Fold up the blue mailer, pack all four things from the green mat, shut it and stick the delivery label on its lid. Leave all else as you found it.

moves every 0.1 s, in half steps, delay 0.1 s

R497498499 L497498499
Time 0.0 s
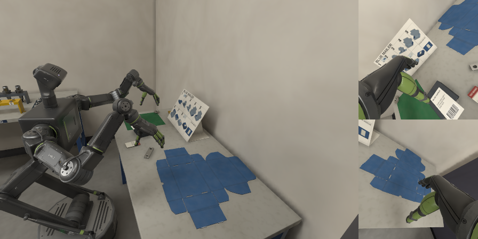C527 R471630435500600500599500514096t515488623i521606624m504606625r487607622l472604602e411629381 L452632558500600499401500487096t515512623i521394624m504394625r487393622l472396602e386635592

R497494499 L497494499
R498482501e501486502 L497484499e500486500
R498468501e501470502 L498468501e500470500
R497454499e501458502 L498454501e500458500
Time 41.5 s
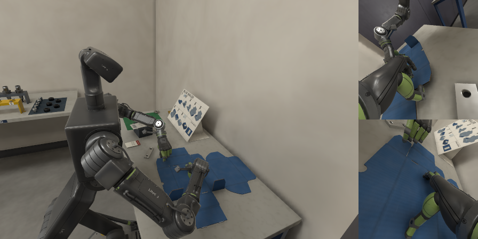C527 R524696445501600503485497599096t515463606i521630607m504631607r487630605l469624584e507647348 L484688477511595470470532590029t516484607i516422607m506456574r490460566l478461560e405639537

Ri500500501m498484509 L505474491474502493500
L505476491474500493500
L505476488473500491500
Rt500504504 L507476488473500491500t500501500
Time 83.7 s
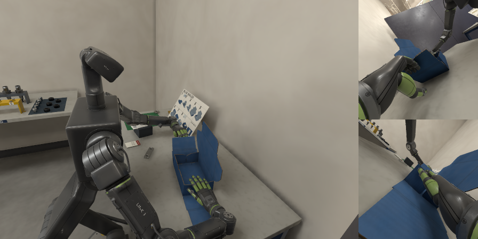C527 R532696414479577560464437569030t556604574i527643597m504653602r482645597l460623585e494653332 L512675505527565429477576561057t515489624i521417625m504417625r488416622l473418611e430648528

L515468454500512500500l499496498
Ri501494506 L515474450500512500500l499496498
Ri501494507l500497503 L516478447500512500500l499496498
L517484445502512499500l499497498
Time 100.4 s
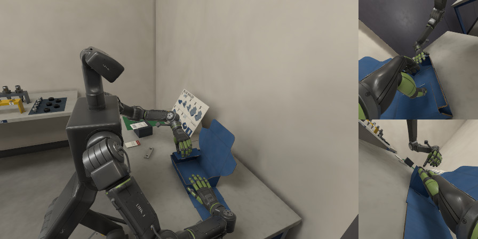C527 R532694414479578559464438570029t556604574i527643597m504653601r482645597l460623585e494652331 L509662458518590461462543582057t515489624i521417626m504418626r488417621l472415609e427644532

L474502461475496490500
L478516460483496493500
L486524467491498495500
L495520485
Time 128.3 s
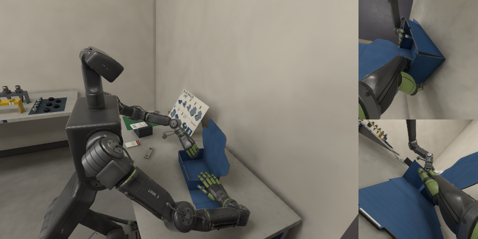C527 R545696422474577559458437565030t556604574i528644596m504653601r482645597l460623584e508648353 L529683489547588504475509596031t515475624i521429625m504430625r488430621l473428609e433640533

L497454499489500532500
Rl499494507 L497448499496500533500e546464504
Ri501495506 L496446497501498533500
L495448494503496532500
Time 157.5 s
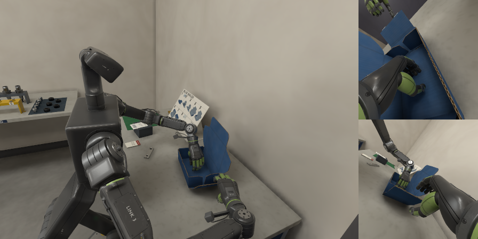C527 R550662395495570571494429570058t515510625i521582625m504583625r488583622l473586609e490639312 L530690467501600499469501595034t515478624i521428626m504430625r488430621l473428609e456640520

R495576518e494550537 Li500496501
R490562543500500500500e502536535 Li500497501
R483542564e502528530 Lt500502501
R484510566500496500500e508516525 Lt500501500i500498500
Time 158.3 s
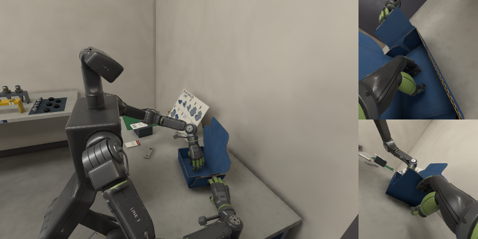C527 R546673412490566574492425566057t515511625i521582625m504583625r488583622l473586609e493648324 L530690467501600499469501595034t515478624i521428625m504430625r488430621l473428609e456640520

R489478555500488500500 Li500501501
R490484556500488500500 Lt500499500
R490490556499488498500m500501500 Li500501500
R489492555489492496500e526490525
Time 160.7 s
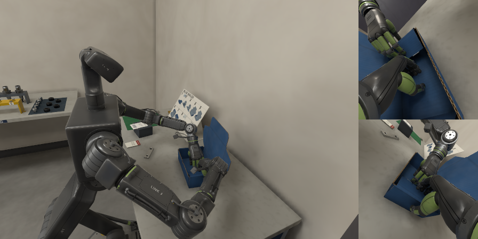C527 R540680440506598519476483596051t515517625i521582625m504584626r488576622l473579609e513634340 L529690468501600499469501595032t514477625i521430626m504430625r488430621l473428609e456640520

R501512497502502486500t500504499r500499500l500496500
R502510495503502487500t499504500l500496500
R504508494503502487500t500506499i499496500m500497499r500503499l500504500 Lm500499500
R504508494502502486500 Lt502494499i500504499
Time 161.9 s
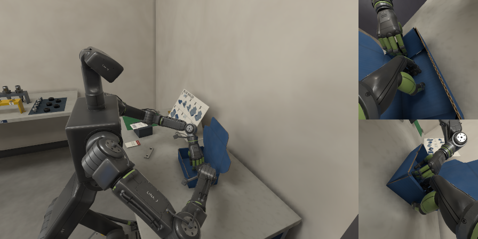C527 R543685437536590524476484596035t515528624i522578626m504578625r488575621l472576609e508637332 L530690468501600499469501595029t515474624i521430625m504430625r488430621l473428609e456640520

R504506494503502487500t500503499m500498500r500499500l500498500
R503506492505502487500t500504499i500494500m500498500 Lt501499500
R505504491505504487500t500504499i500494500r500499500 Lm500499500
R503504492505504487500t500505499i500493499m500498500r500499500l500499500
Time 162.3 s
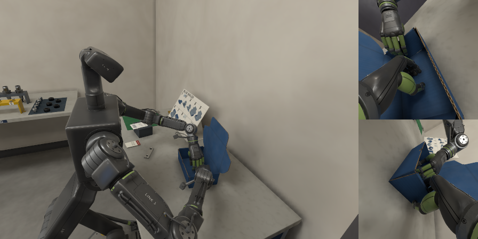C527 R544686436544586526476483596029t515532623i521576625m504576625r488574621l472574609e505639329 L530690468501600499469501595029t515474624i521431625m504431625r488430621l473428609e456640520

R502504495505502491500t501505499i499493499m500497500r500499500l500498500 Lt501500501
Rt501506499i499492499m500497500r500499500 Li500503500
Rt501505499i499492499m500497500r500498500l500498500
Rt500506499i500491499m500496500l500498500 Lt501502500
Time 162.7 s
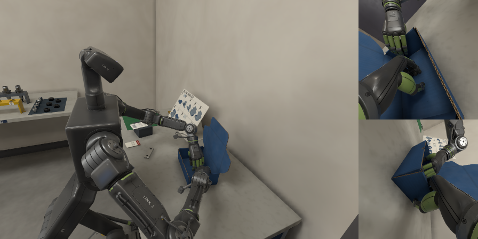C527 R544686435549583528477482595021t516538621i521573625m504574625r488573621l472573609e503640328 L530690468501600500468500595027t515474624i521433625m504430625r488430621l473428609e456640520

Rt500506498i500490498m500496499r500498500l500498500
Rt500507498i500489498m500495499r500498500l500498500 Lt501503500i501500500
Rt501508497i499488498r500498500l500498500 Lt501503501i500499500
Rt501509497m500495499r500497499 Li500498500
R503500496t501510496i499487497m500494498 Lt500503501
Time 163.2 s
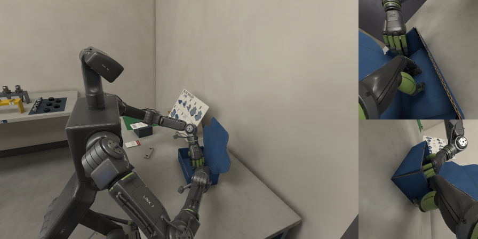C527 R544686435549583528476481595018t516540621i521572625m504572625r488571622l472570609e503640328 L530690468501600500469501595028t516474624i521433625m504430625r488430621l473428609e456640520

Rt501512495i499487497l501499500 Lt500504501i500497500
Rt501513495i500486497m500494498r500498500 Lt500505501i500497501m500501500
Rt501514495l500499500
Rt502515494i500485497m501494499l500498500 Lt500506501i500497501
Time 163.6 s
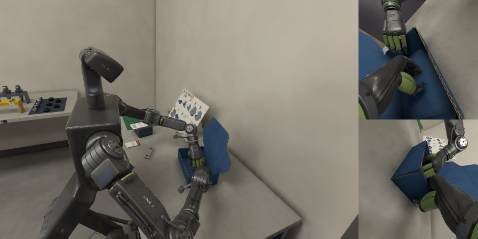C527 R544686435549583528476482595017t516540621i521572625m504571625r488571621l472569610e504640328 L530690468501600500469500595028t515474624i521432625m504430625r488430621l473428609e456640520

Rt502516493i499484496m501493498r500497499
Rt502517493i499483496m500492498r500496499 Lt500506502m500500501
Rt502518492l500498499 Lt500507502i500496502
Rt502519491i499482495m500492498l500497499 Li500495502
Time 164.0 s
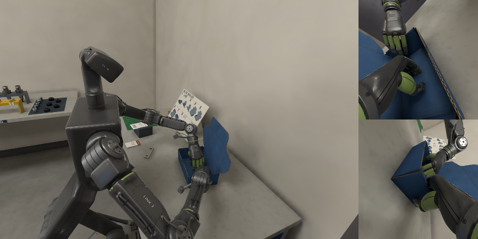C527 R544686435549583528476482595015t516540622i521570625m504571625r487570621l472569609e504640328 L530690468501600500469501595028t515474625i521432626m504430626r488430621l473428609e456640520

Rt502521490i499482495m501491498 Lt500508501
hold
Rt503523489i499481495 Li500494501
Rt503524488m500491497r500496499 Lt499508501
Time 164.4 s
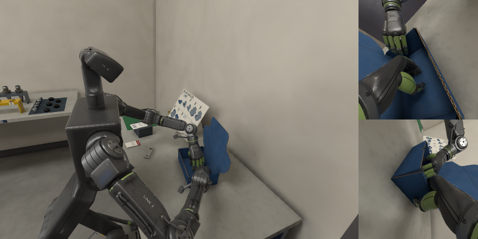C527 R544686435549583528476482595014t516541622i521569625m504570625r487570621l472568609e504640328 L530690467501600499469501595028t515475624i521432626m504431626r488430621l473428609e456640520

Li501493500
Rt503525487i499481494m500491497 Lt499509501m500499500
Li501493501
hold
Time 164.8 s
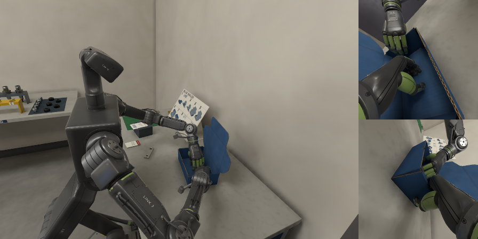C527 R544686435549583528476482595011t516542621i521567625m504568625r487569621l472568609e504640328 L530690467501600500468501595030t515475624i521429625m504431625r488430621l473428609e456640520

L493520504501500502500t499510501i500496501
Lm500499500
Li500496501
hold
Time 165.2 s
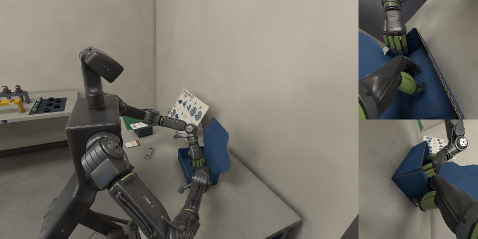C527 R544686435549583528476482595010t516542621i521566625m504568625r487569621l472568609e504640328 L530690467501600499468501595031t515476624i521429626m504430625r488430621l473428609e456640520

hold
Li500496500
Li500497500
R502500499504500503500 Lt500510501
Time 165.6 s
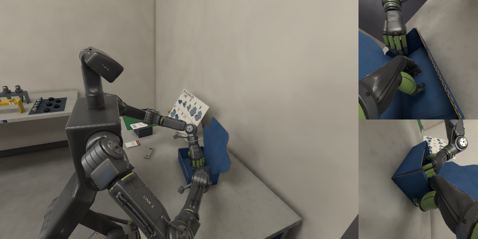C527 R544686435549583528476482595010t517542621i521566625m504567624r487568621l472568609e504640328 L530690467501600499468501595031t515476624i521429625m504429625r488430621l473428609e456640520

R502500499509500505500t503525487m500492498r501497500l501497500 Lm500501500
R502498499511502504500 Li499498501
R503498501511502504500
R504496503512502505500r500496499
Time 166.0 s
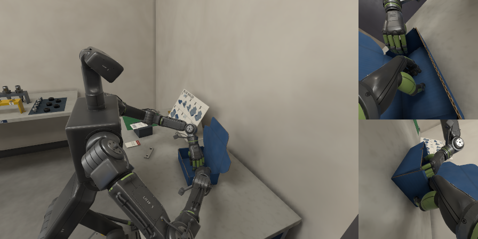C527 R544686435547582533476476594006t516543621i520563624m504565624r488568621l472570609e503639327 L530690467501600500469501595032t515477624i521430625m504430625r488430621l473428609e456640520

R504494503512502505500t503525487i500487496r500496499e504488496
hold
Ri500489497l499494499
Rt503525486
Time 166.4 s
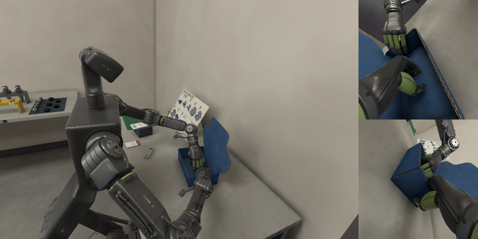C527 R544686435545581536477472593005t516543621i521561624m504565624r488568621l473571609e504637326 L530690467501600499469501595032t515477624i520430625m504430625r488430621l473428609e456640520

Lt500508501i500497501
hold
Lt501507501
R502496504 Li501497500
R502504504499502498500
R502512504496502496500
R502520504493502495500 Lt500506501
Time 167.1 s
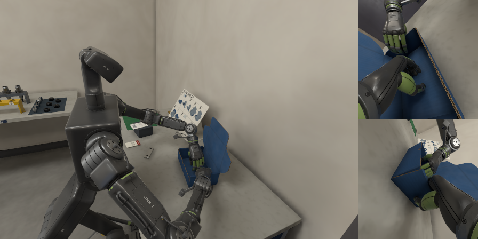C527 R544687435547581535476474594004t516544621i521562624m504565624r488568621l472571609e504638326 L530690467501600500468500595032t515477624i521429625m504430625r488430621l473428609e456640520

R502528504492502493500
R502534504490502494500 Lm500499500
R502538504489504496500t504523488i499485494m501492497l501496500
R502538504
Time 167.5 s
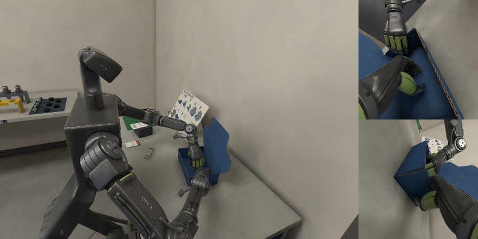C527 R544688435553579530476480595003t514546620i521563624m504565624r488568621l471571609e502641328 L529690467501600500468500595033t514478624i521429625m504430625r488430621l473428609e456640520

R504538503495502503500 Lt502505500i501499501
R504536503
Lt503504500
Rt504519491i500486495m500493498l502497500
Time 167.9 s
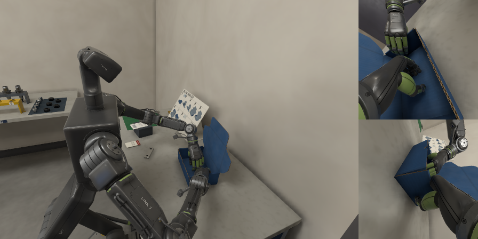C527 R544688435553579530476480595003t514546620i520563624m504565624r488568621l471571609e502641328 L529690467501600499468501595035t515480624i521429625m504430625r488430621l473428609e456640520

R504538503t504514494i500489496m500495498r500497499 Lt502501501
R504540503t503511496i500491498m500496499r500498500l502498500 Lt502500501i500500501
Rt503509497i500492498 Lt502499501
Rt503508498i500493498m500497499 Lt502499500
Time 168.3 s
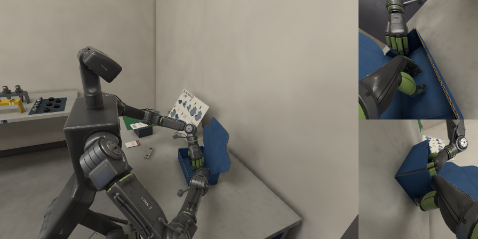C527 R544688435552580530476480595004t513544620i521562624m504565624r487568621l472571609e502641328 L529690467501600499468501595035t515479625i521429626m504430625r488430621l473428609e456640520

R503536501489500501500t504507498i500494498 Lt502498500
R504538500484500499500t504506499i500495499l500499500 Li500501500
R504538498483500497500m500498500 Lt501497500
R505538497482502495500t503506498i500495499l500499500 Li500501499
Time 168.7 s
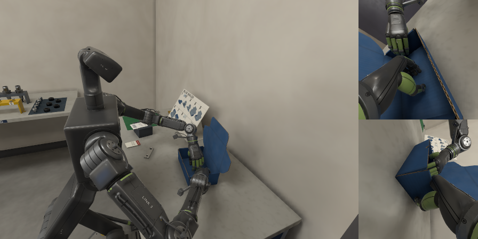C527 R544689435552581526475485596005t513543621i521563625m504565624r488567621l472570609e503641329 L529690467501600499468501595034t515479625i521429626m504430625r488430621l473428609e456640520

Rt503506498 Lt501497500
Lt502496500i500502499
hold
Li500504500
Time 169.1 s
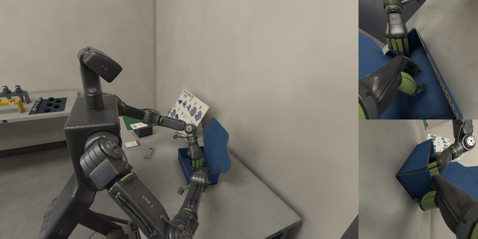C527 R544689435552582524475487596005t513544621i521563625m504565625r488567621l472569609e504641330 L529690467501600500468500595034t515478625i521428625m504430625r488430621l473428609e456640520

R503536496t502504499i500496499 Lt502496499
R504526498t501501500i500499500m500499500
R504516500494502496500t500499500i500501500m500501500r500501500l500501500 Li500504499
R503506501496502497500t500497500i500503500m500504500r500504500l500504500
R504494503497502499500t500493501i500505500m500506500r500506500l500506500 Li500504500
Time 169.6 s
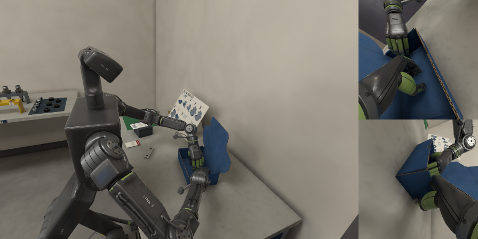C527 R544689435552582524475488596009t513542622i521565625m504567625r488568621l472570609e504641329 L529690467501600499468501595032t516476624i521429625m504430625r488430621l473428609e456640520

R501478502495500512500t501485502i500507500m500507500r500505500l500503500 L496520504t500497500m500501500
R498462501493498526500t501486502m500502500r500500501l500500499 L496512504
R497456499494498532500t501489501i500501500m500499500r500498500l500498500 L495478507503502501500
R496454500493498535500t501494501l500499500 L495438512503504501500t499497500
